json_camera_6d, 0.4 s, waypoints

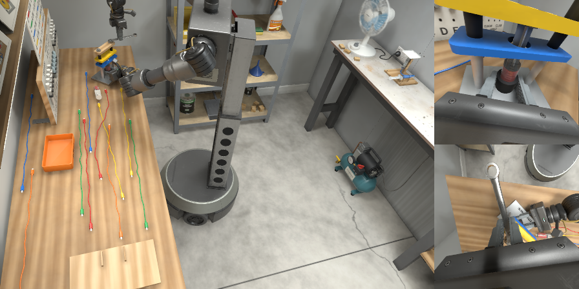R -546 -605 1833, -13 67 73, 59 65 -49, 13. L -631 -428 1894, -78 -26 58, 61 -53 59, 40. Base. Camera 2050, 12 -68 -73
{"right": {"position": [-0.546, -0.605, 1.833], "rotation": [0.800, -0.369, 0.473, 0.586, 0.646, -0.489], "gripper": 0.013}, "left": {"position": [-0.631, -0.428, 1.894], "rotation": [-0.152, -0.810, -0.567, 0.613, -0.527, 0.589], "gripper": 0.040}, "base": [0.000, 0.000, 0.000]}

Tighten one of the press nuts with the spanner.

{"right": {"position": [-0.539, -0.592, 1.826], "rotation": [0.930, -0.175, 0.322, 0.344, 0.718, -0.604], "gripper": 0.007}, "left": {"position": [-0.634, -0.423, 1.900], "rotation": [-0.156, -0.809, -0.567, 0.613, -0.529, 0.586], "gripper": 0.025}, "base": [0.000, 0.000, -0.001]}
